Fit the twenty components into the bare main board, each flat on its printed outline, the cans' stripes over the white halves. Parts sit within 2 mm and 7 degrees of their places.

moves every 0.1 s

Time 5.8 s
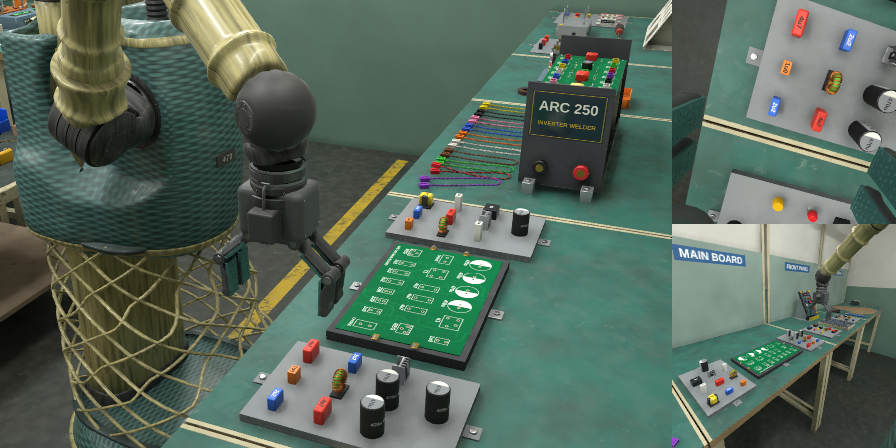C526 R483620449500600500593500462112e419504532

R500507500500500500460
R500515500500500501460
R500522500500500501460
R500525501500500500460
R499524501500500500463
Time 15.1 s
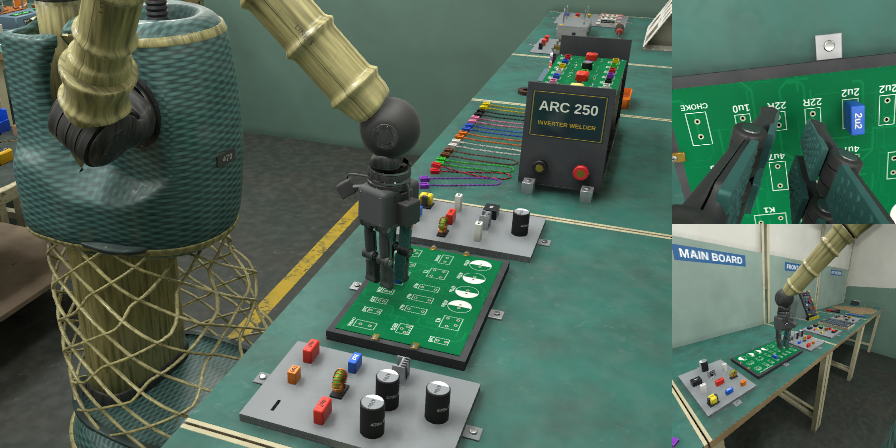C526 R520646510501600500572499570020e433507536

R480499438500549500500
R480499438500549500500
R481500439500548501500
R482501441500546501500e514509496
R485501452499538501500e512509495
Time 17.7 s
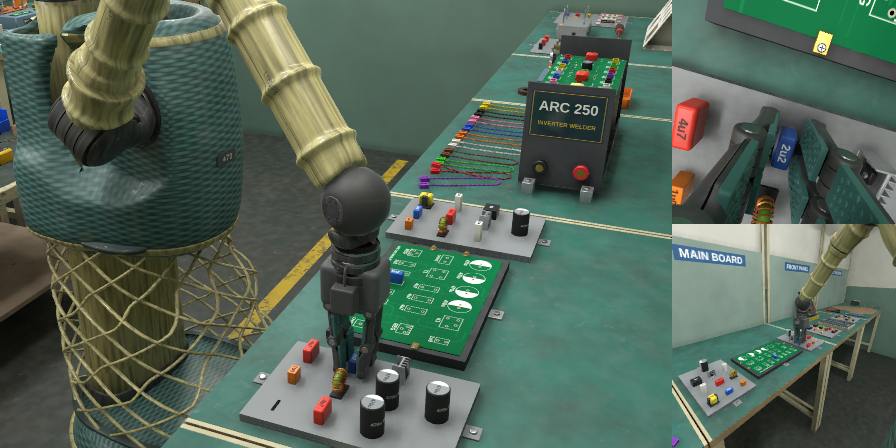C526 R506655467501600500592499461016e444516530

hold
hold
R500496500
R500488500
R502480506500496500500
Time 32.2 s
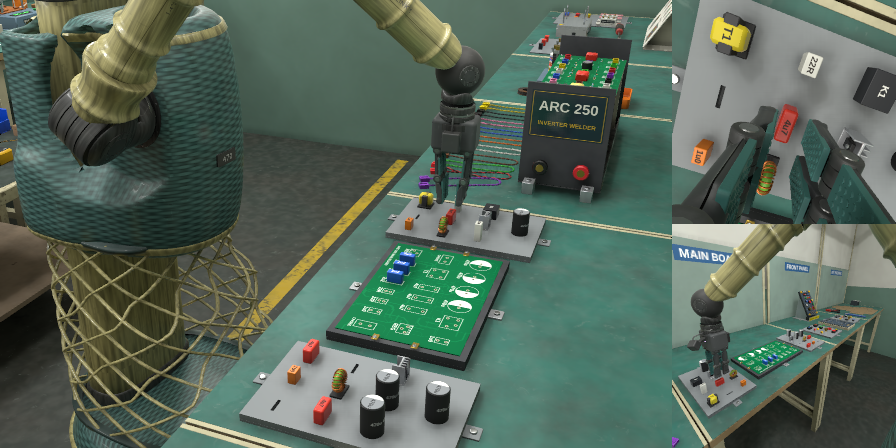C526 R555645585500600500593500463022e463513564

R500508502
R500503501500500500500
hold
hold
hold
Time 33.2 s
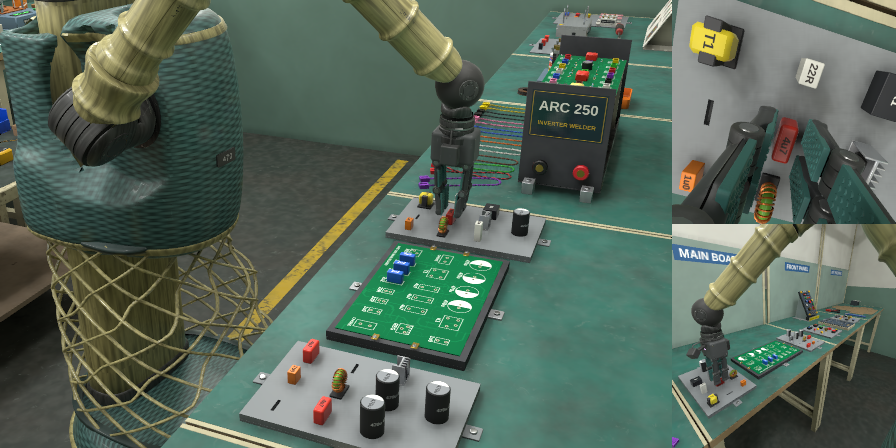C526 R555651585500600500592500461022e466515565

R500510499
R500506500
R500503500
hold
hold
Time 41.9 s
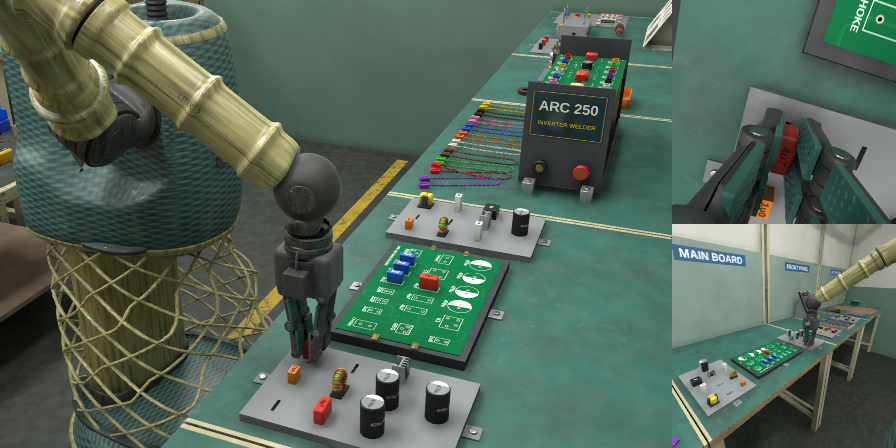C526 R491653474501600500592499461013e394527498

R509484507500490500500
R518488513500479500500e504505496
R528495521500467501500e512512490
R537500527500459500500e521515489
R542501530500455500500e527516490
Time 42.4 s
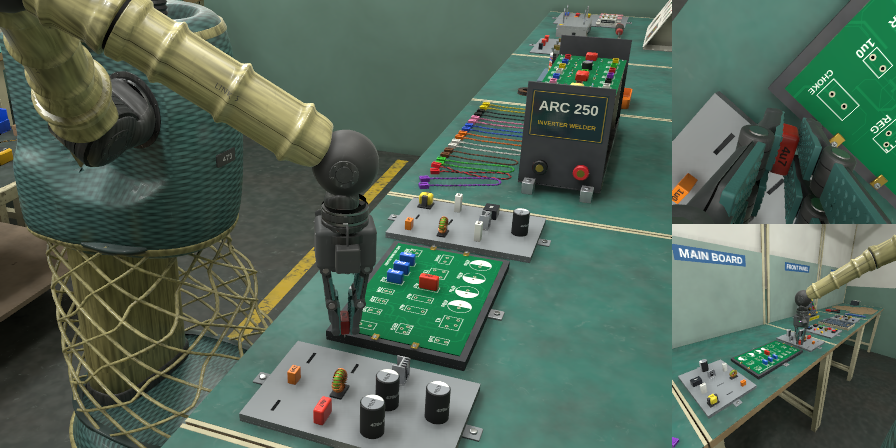C526 R505648484500600500599500516013e399530495

R543500532500453500500e530516492
R543499533500453499500e531516493
R541500531501455499500e530516494
R538500528501457499500e530516496
R530501522501465499500e524513497
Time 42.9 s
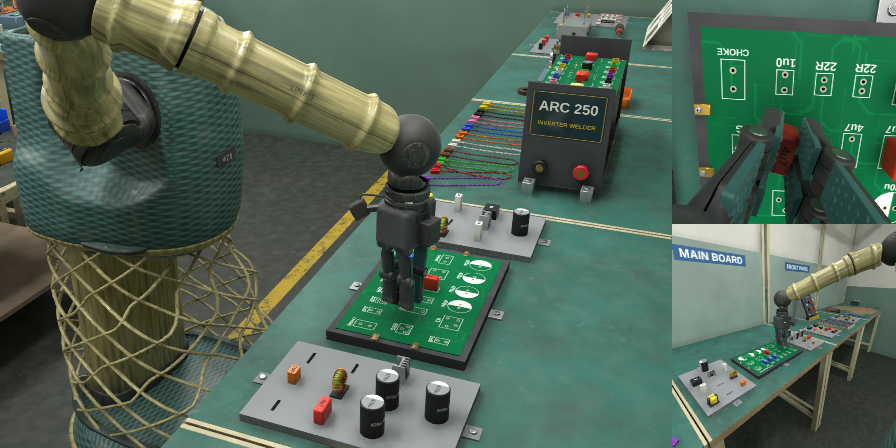C526 R525648499500600500560500580013e416539492

R520502515500476499500e516510498
R510504508500487499500
R504506503500495500500
R501505500
R500503500500500500500
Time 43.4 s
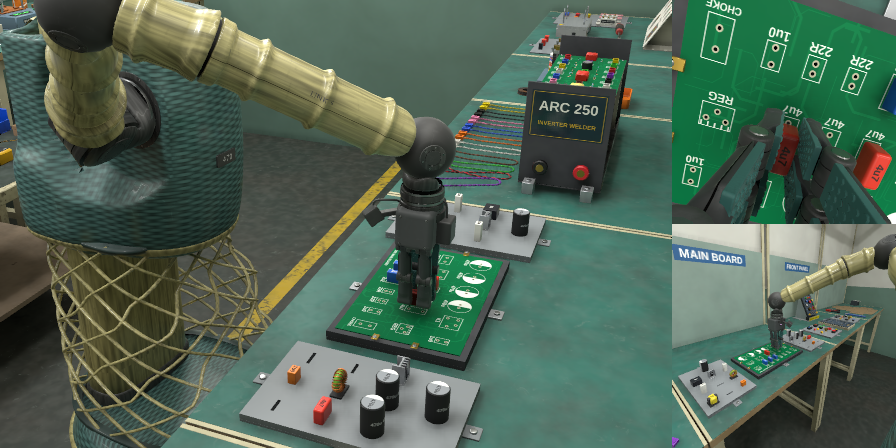C526 R530651503500600500539500592013e422542492

hold
hold
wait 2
R499500501
R499502501
R500504501
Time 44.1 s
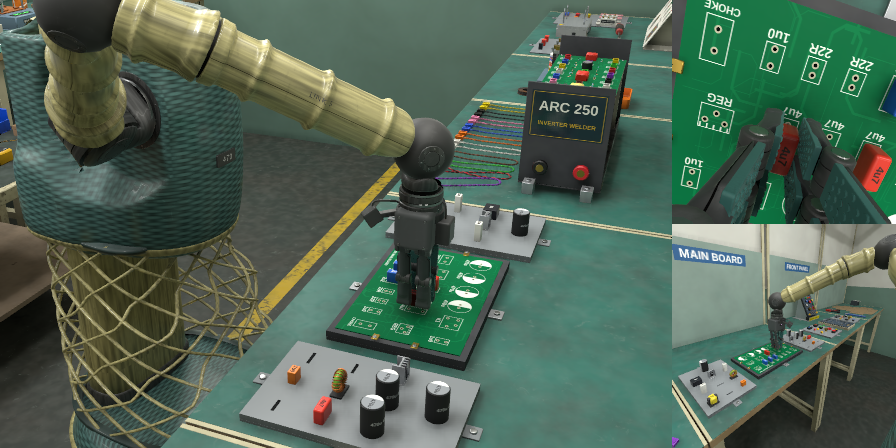C526 R530651503500600500539500592013e422542492

R500505500
R500504500
R500504500
hold
hold
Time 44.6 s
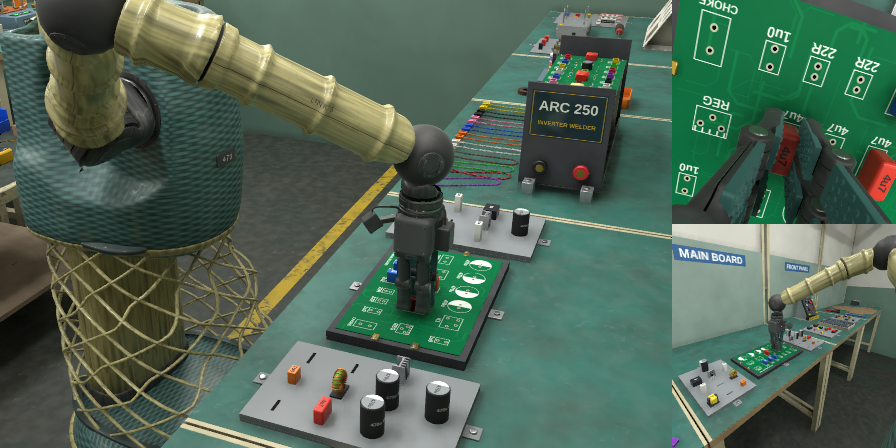C526 R530653503500600500539500592013e422543492

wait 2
R500500501500500500510
R500500501500500500509
hold
R500500500
R500496500
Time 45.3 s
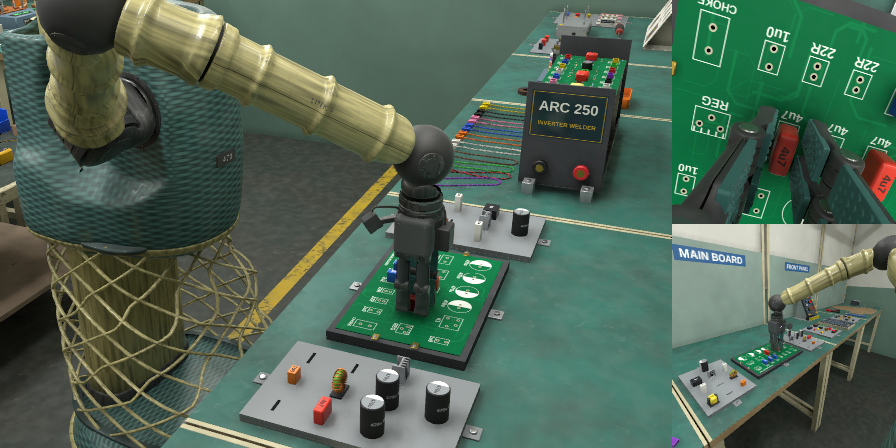C526 R530653503500600500539500592022e423543492

R500490500
R500482501
R500476501e492493502
R498479496500503500500e490495500
R493488487500509500500e489496499
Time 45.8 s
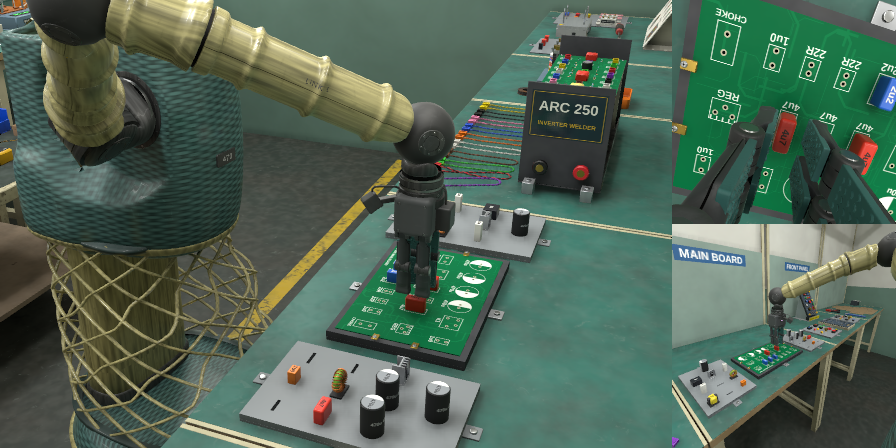C526 R530644502501600500540499591022e419540492

R486496475500517500500e484497498
R478499462500527500500e478498496
R472499452500535500500e474497495
R469499448500539500500e474496496
R470500448499540500500e476497498
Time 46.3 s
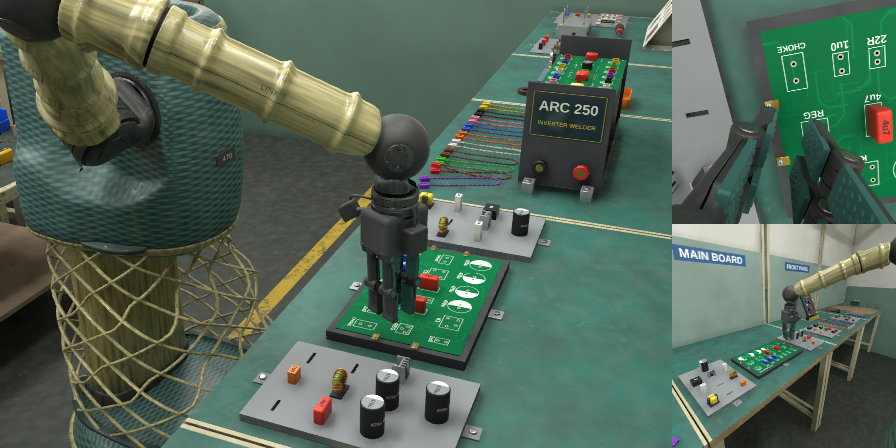C526 R518643481501600501581499559022e407538490

R470500448499541501500e480497499
R469499447500541501500e483497500
R469499446500541500500e484496501
R471500450499538500500e488498500
R474499455499533501500e491499500
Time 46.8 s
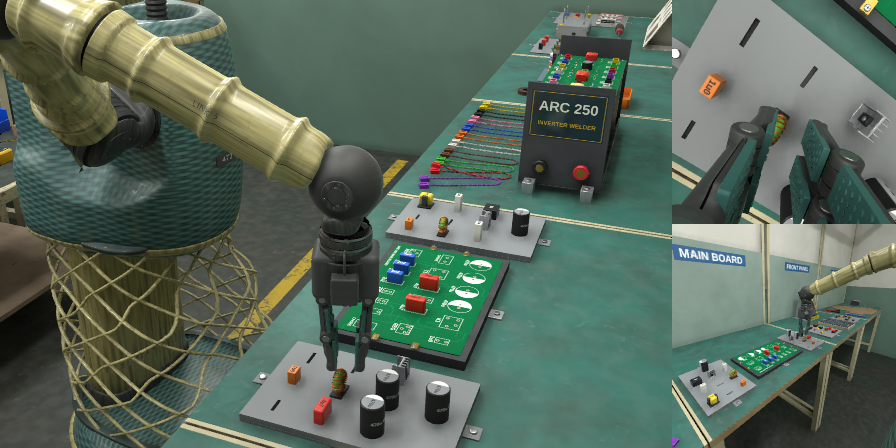C526 R501643452501600501599499487022e397537490

R480501465499525501500e495501499
R488505478499515500500
R495507490499507500500
R498508498
R500506501
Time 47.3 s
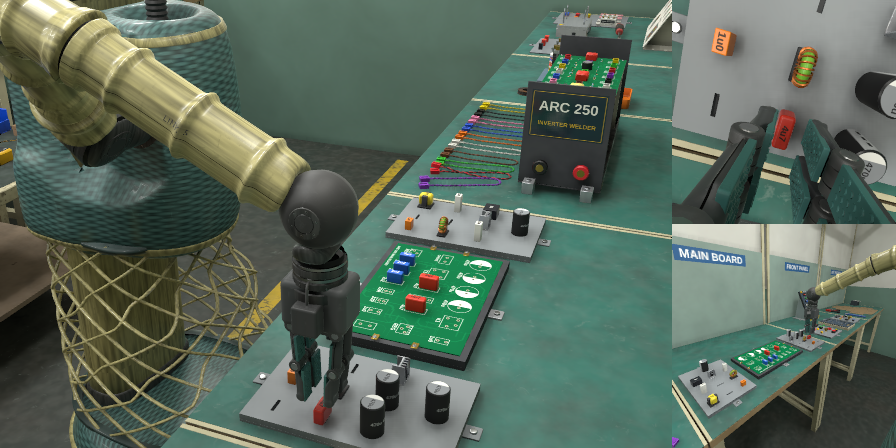C526 R495646441501600500592499461022e396539489

R500503501500500500500
hold
hold
R501499501
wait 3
R501499501
hold
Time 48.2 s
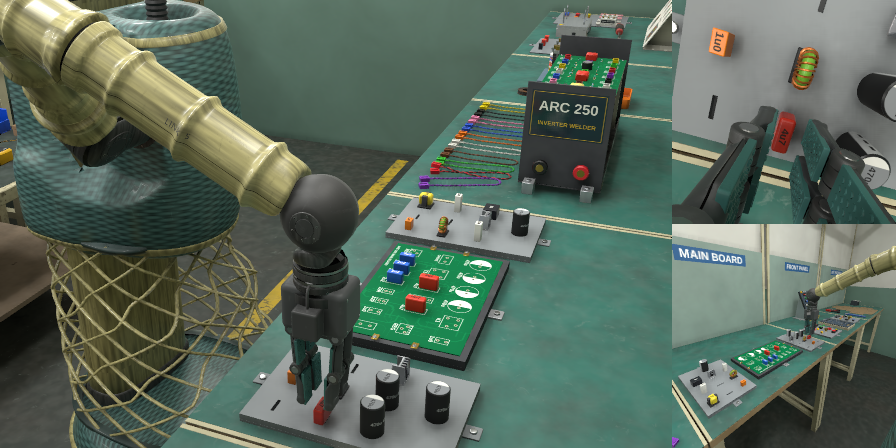C526 R495647441501600500592499461022e396539489

hold
hold
R499505501
R499511501
R500515501
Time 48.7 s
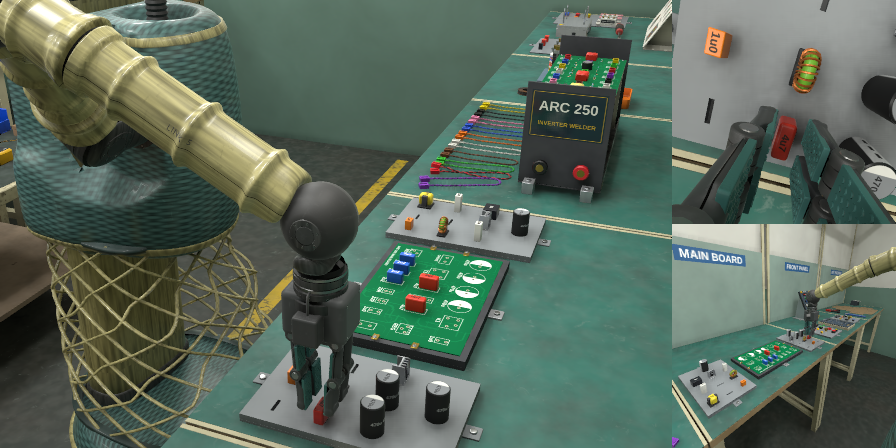C526 R495649442501600500592499461022e397539488

R500514500
R500510500
R500506501
R500503501
hold
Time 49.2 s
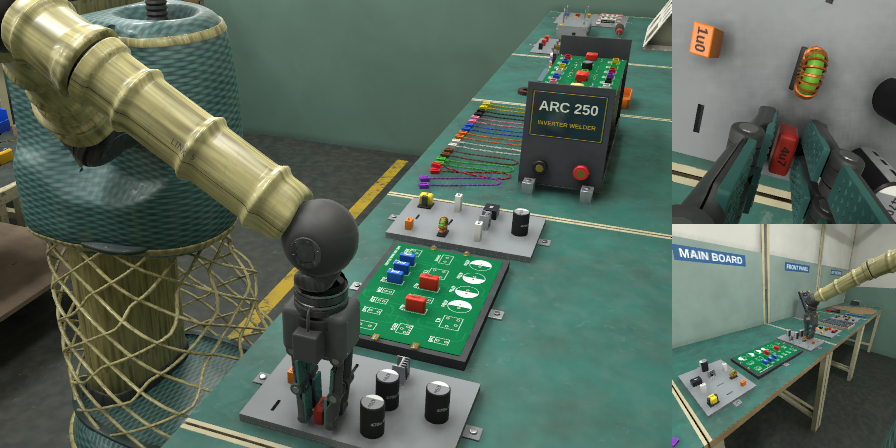C526 R495655442501600500592499461022e398541487

hold
hold
hold
Re498502498
R499499501
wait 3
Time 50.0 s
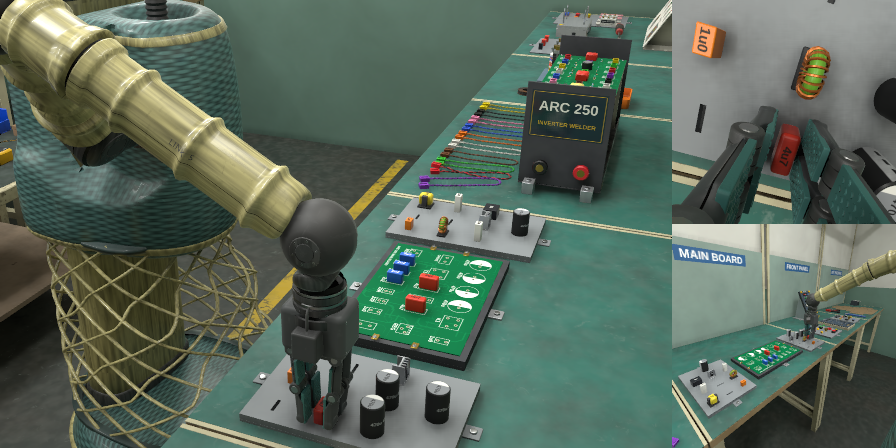C526 R495654442501600500592499461022e398541487

R500499500500500500478
hold
hold
hold
R501496501
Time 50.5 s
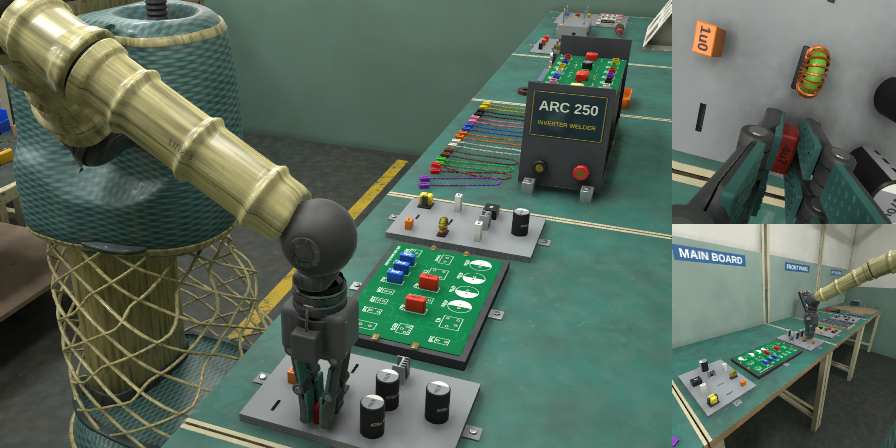C526 R495654441501600500592499461013e398541487

R501489501
R501477502500499500500
R502465504500498500500e492489508
R507464513500493500500e494489508
R515473526500486501500e500490507
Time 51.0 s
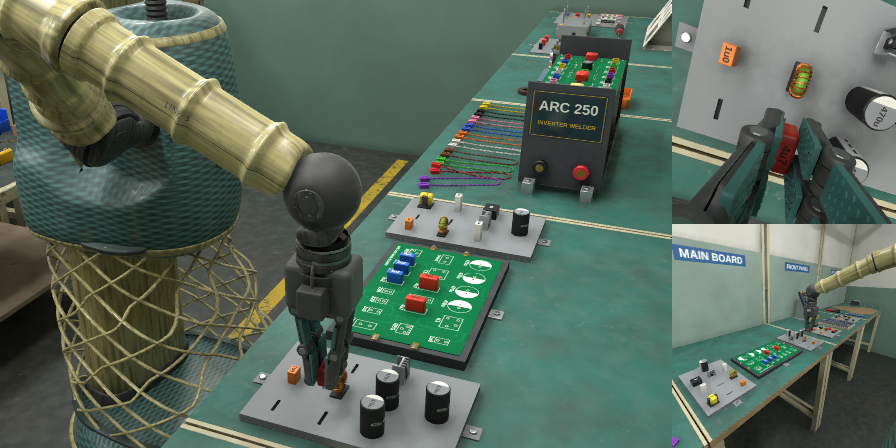C526 R497640445501600500595499469013e395537490

R523485540500477501500e507492506
R529494551500468500500e511496504
R531499556500463500500e514500502
R532500558500461500500e517502501
R532500558501460500500e520503501
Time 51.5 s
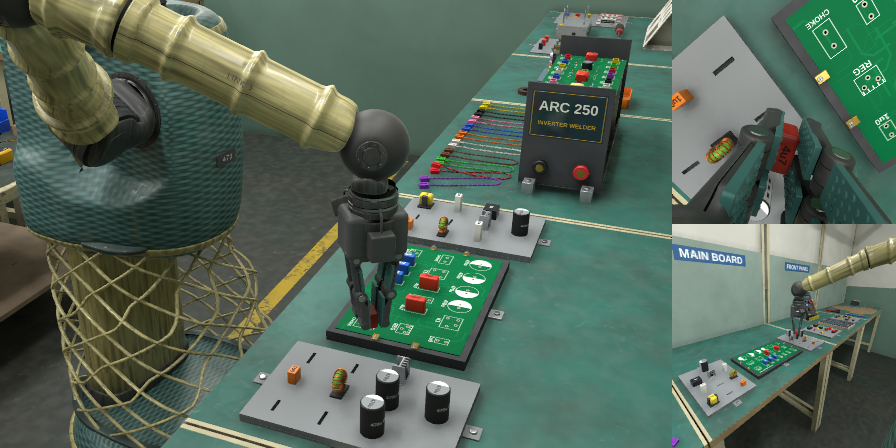C526 R511638470500600499597500524013e402535492

R532500558501460500500e523503502
R533500557501460500500e526504502
R533502558501461500500e529505503
R531506554501465499500e530505504
R527513548501471499500e530507503
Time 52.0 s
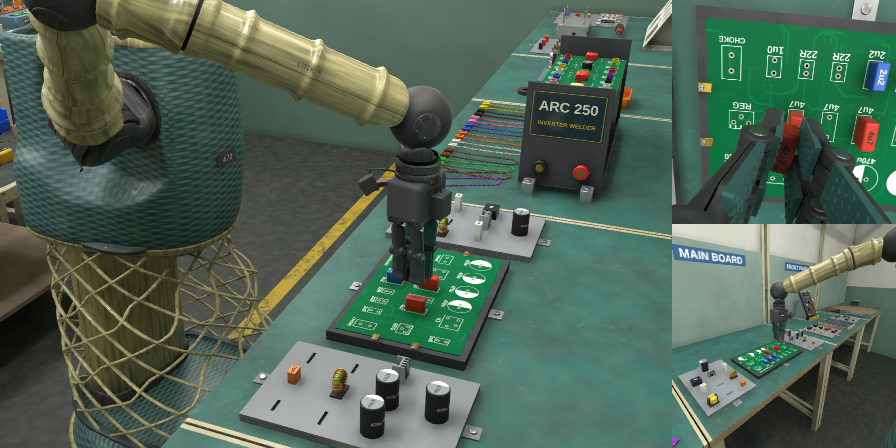C526 R529640503500600500553500585013e417536495

R520519535501479499500e526509501
R511525520501489500500e519510499
R504523508501496500500e511509498
R501516502e505507497
R500508500
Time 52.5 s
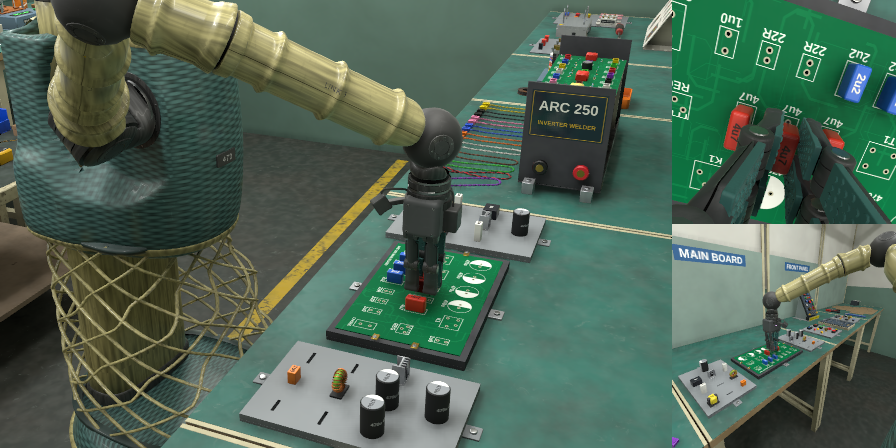C526 R534650511500600501539499592013e426540495

R500503500
hold
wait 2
R500501501
R500502501
R500503500
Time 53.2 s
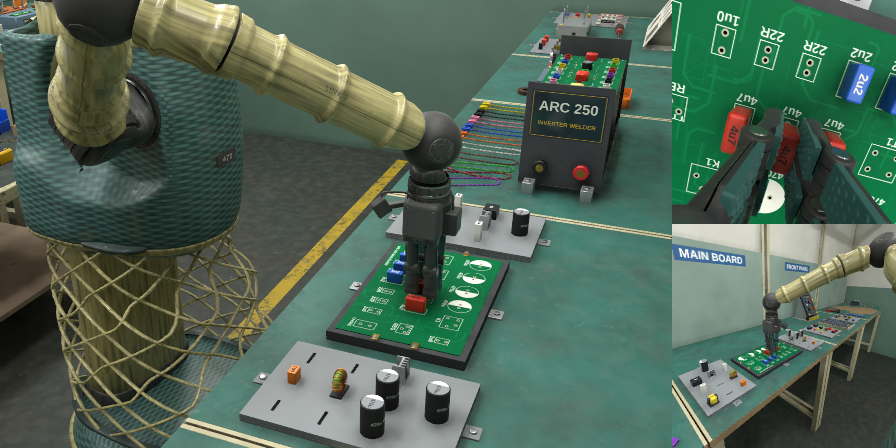C526 R534651511500600501539499592013e427541495

R500504500
R500505501
R500505501
hold
hold
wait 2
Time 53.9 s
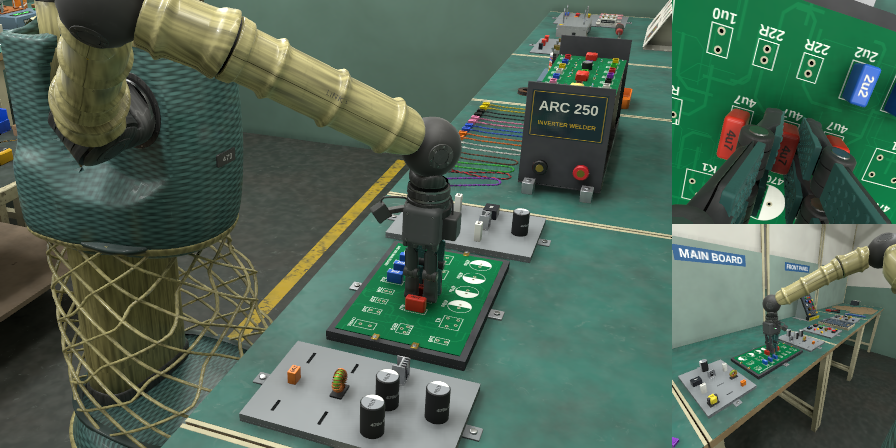C526 R534653511500600501539499592013e428541494

R500500500500500500510
R500500500500500500509
hold
hold
R500496501
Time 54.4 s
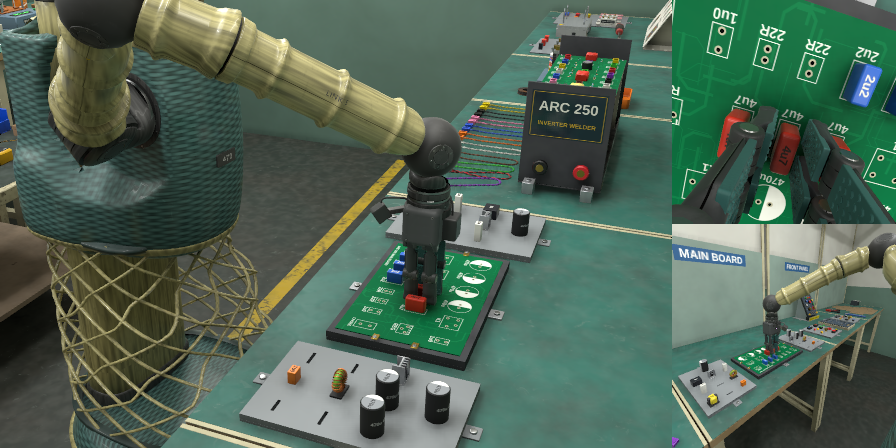C526 R534653511500600501539499592022e428541494

R500489501
R500484501
R500481501e493495501
R500485506500504500500
R500493517500511500500
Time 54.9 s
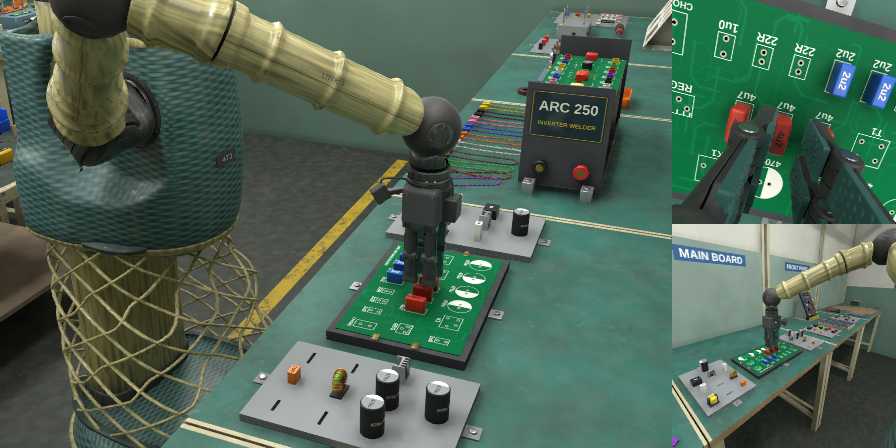C526 R534646512500600501541499591022e425538496

R501498534499521500500
R501499550499531500500e519473531
R501500560500539500500e523469540
R501500563500543500500e525466549
R501500564500545500500e526466556
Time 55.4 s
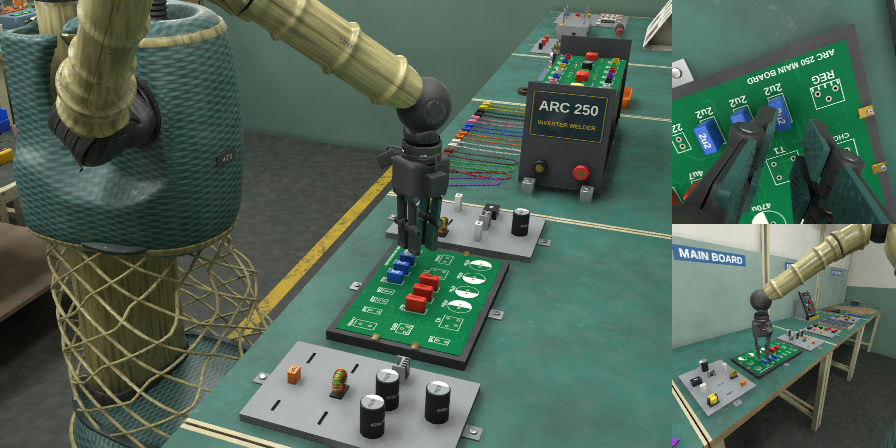C526 R534646542500600500589500545022e435523514

R501499565501545500500
R501499564501544500500
R501499563501543500500e522473568
R501500555500537500500e518480560
R501502542500527500500
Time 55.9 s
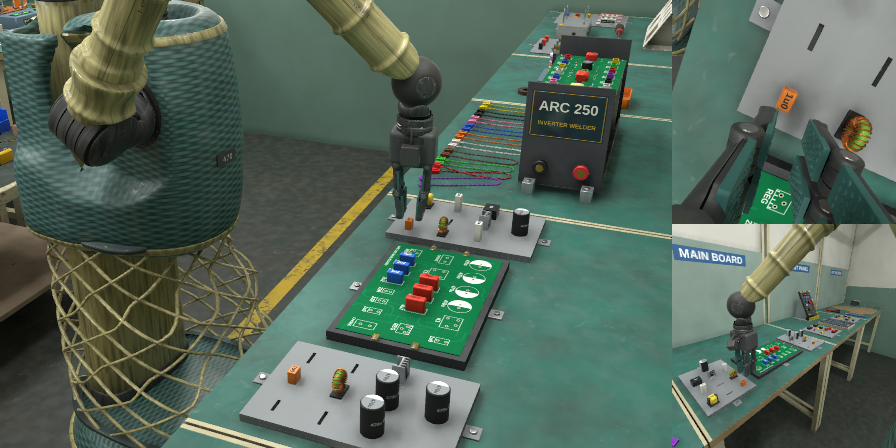C526 R534646574500600499596500471022e448508550

R500504526501517500500
R501506512
R500505503501502500500
R500503500
hold
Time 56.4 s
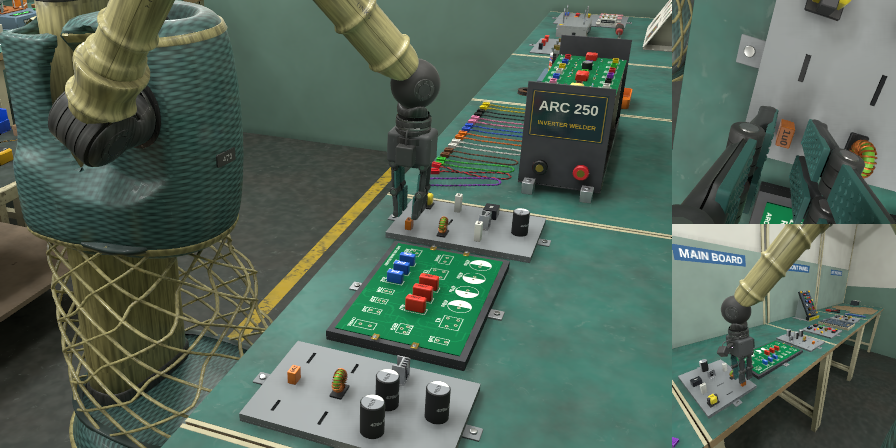C526 R534648579500600500592500461022e451507558

hold
hold
hold
R500505500
R500510500
R500513500
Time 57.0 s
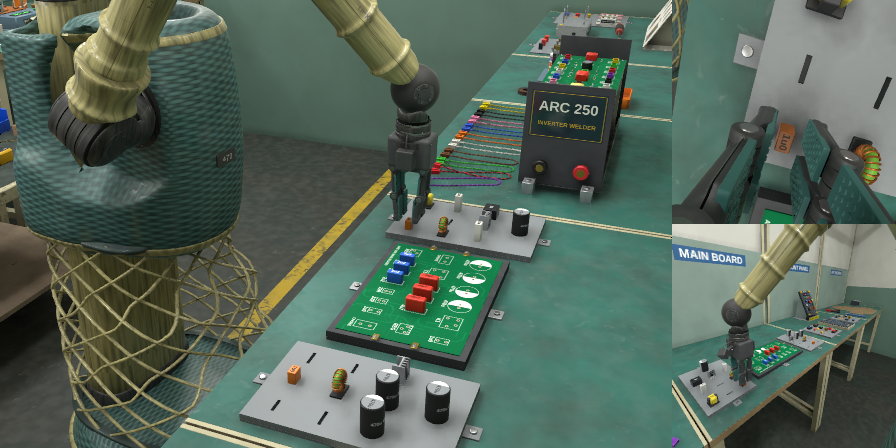C526 R535651579500600500592500461022e452507558

R500513500
R500510500e506505498
R500506500
R500503500
hold
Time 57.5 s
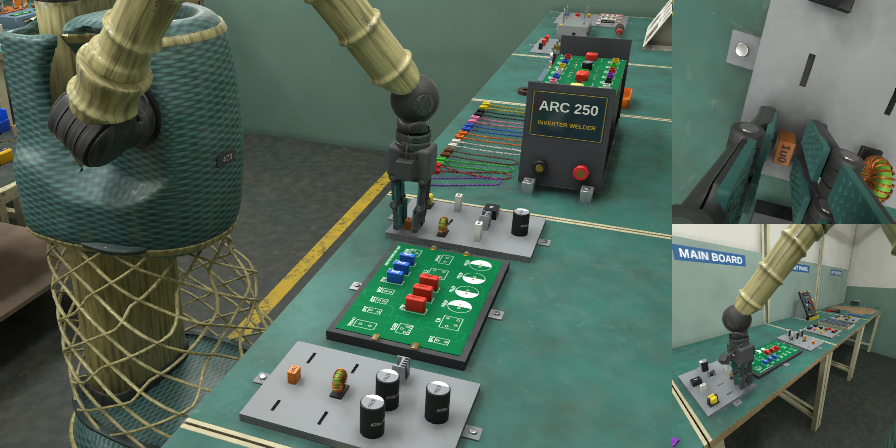C526 R535655579500600500592500461022e455509558

hold
hold
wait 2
R500499500500500500478
hold
hold
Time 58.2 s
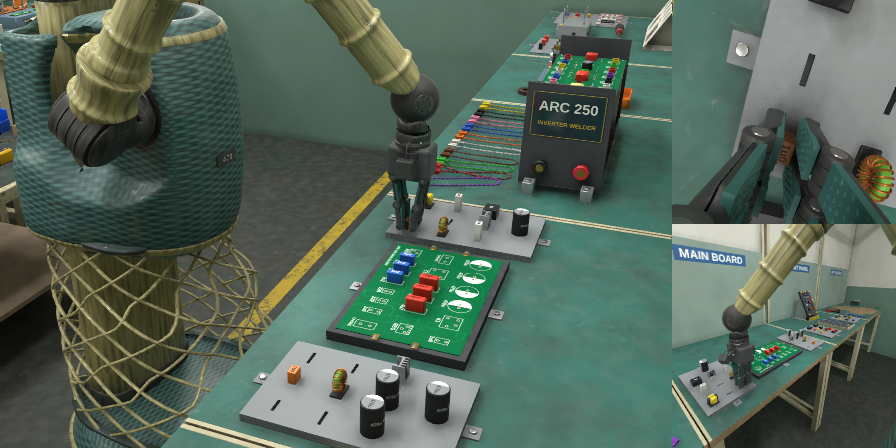C526 R535655579500600500592500461011e455509558

hold
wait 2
R500496500
R500489500
R498482495500497499500
R495476485500492500500
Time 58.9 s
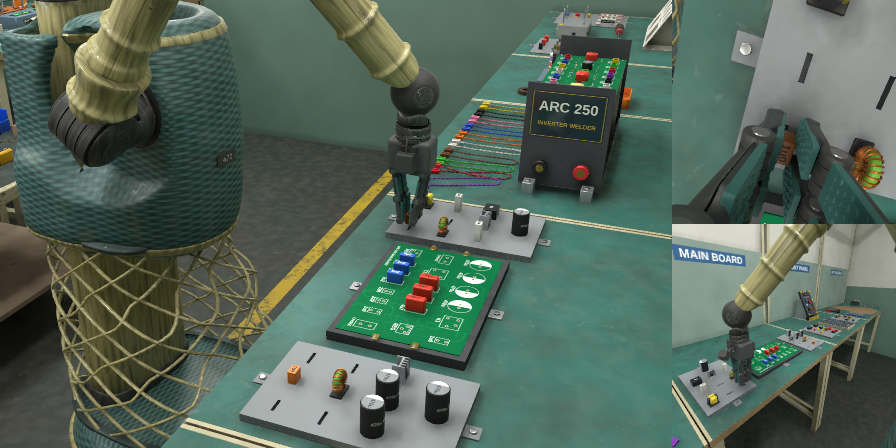C526 R534650578501600500593500463011e452507557

R491479470500484500500e474499463
R488488454500474500500e472508445
R485497443500467500500e470516436
R484500438500463501500e467522434
R483501438499461501500e464526436
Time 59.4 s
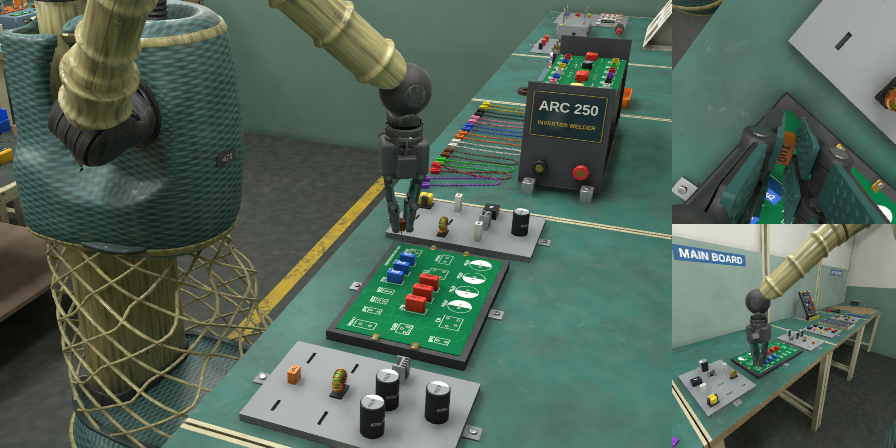C526 R529644556501600501600499504011e436513528

R483500437499460500500e462529440
R483500437499460500500e461530445
R483500437499460500500e460532450
R484501439499461500500e462533456
R484502441499465500500e465532463
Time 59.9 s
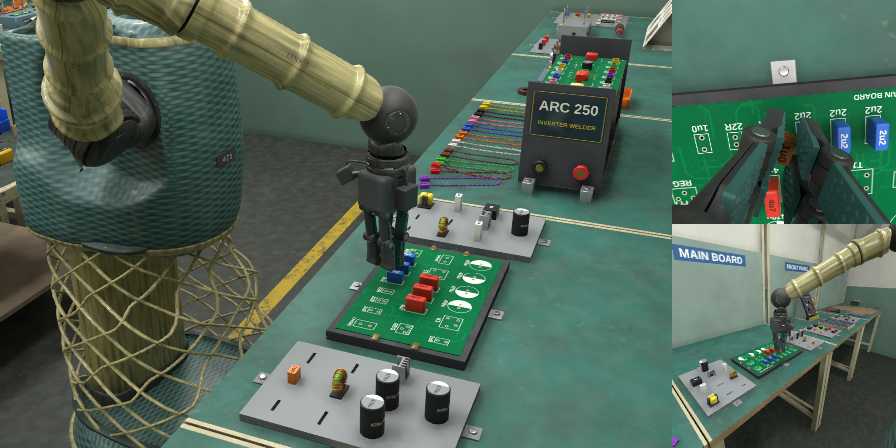C526 R519645519501600501565499576011e414530498

R487505451499472500500e474527472
R491511467499481501500e486520482
R496514482499490501500
R499512494
R500507499
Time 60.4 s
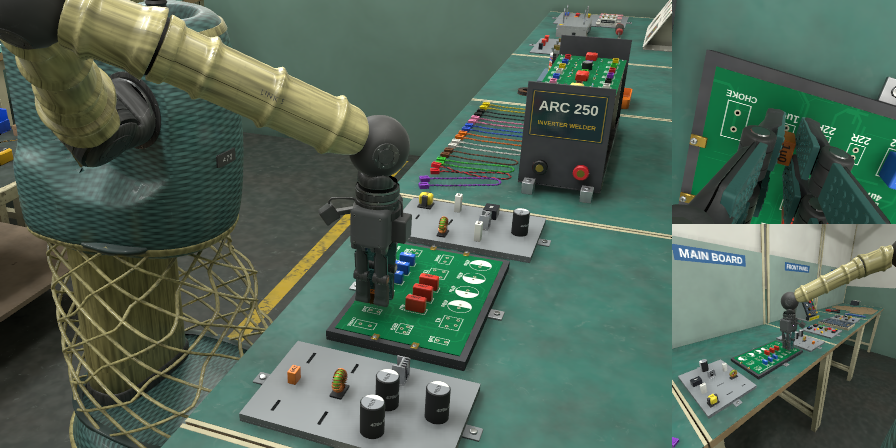C526 R514650502500600500539500592011e407540489

hold
hold
hold
R500500501
R501501501
R501503501
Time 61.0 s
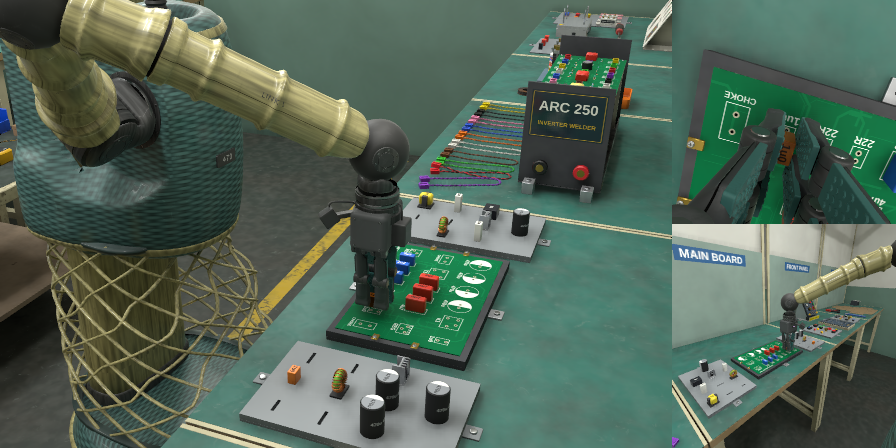C526 R514651502500600500539500592011e407540489

R500504501
R500505500
R500505500
hold
R500501501
hold
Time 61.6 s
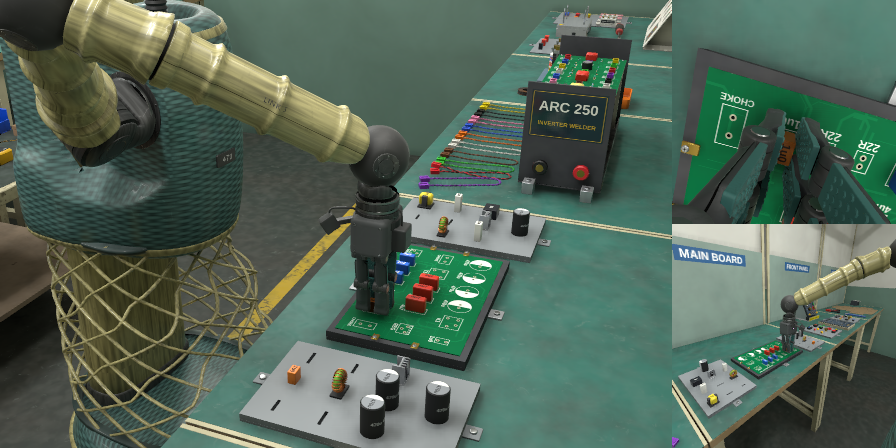C526 R514653502500600500539500592011e408541489

hold
R500501500500500500510
R500501500500500500509
hold
hold
R500495501
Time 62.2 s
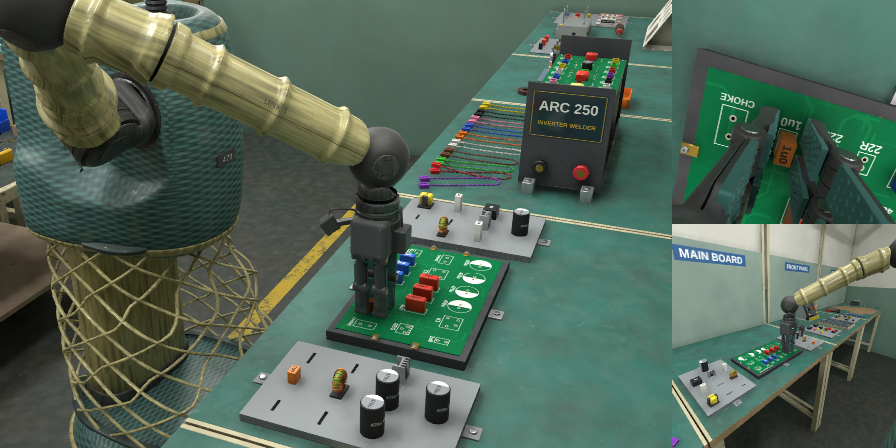C526 R514654502500600500539500592020e408541489

R500488501
R500482500e492496501
R499481498500502500500e491496501
R494486491500510500500e488495501
R486493481500522500500e484494502
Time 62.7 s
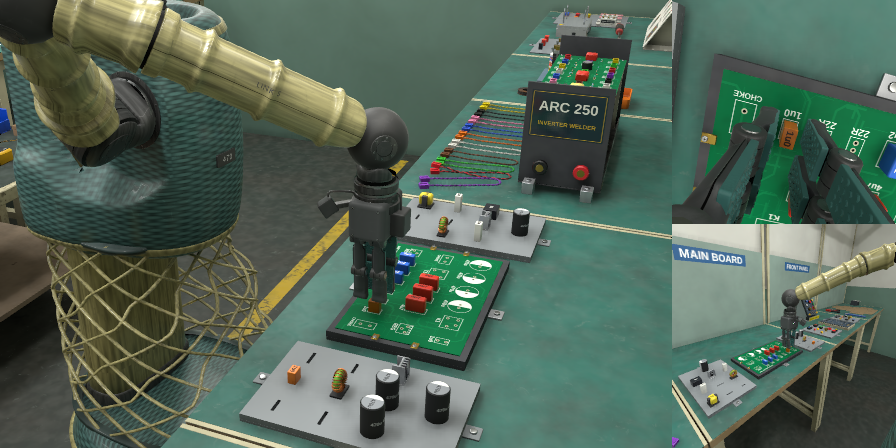C526 R514647502500600500542500591020e404539490

R478498470500534500500e479493502
R472499461500543500500e475493502
R469499455500548500500e473492503
R467499453500549500500e475492505
R467500454500549501500e479491507
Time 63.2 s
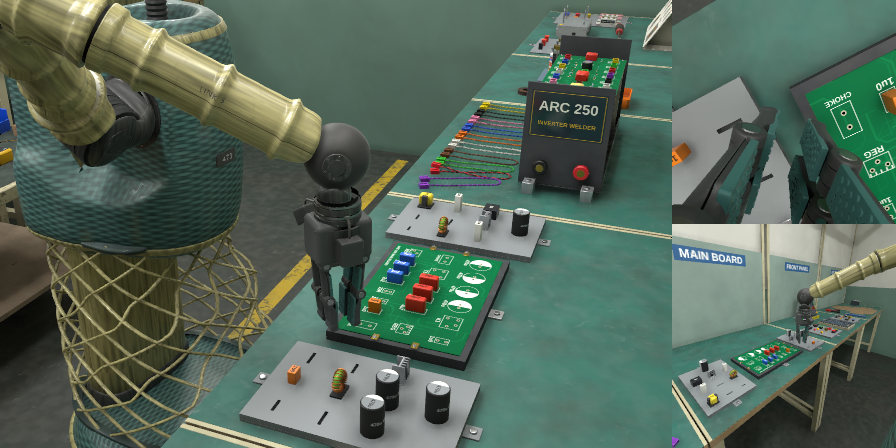C526 R499645479501600501595499531020e390535491

R468500456499548501500e483490508
R473500461499543501500e488490507
R479500471499533500500e494492506
R487503482499521501500e499495504
R494506493499509501500e503498501
